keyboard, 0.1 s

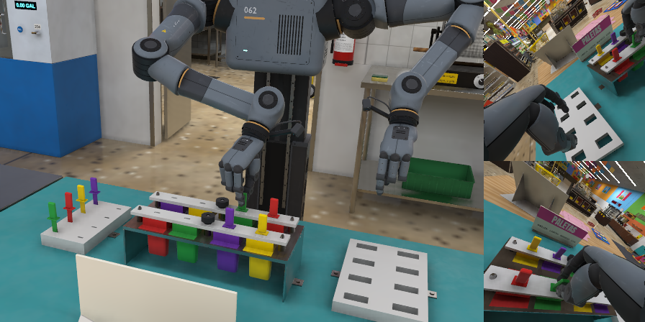R 18 465 1011, 1 100 -6, -66 -4 -75, 0, tips 17 35 123, 24 54 125, 6 45 63, -14 43 56. L 339 425 1024, 0 100 -1, 32 1 95, 26, tips 17 -17 123, 26 -76 125, 6 -43 74, -13 -40 67. Base. Camera 622, 1 35 94, 100 -4 0

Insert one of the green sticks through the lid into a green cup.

R> thumb 0 -1 0
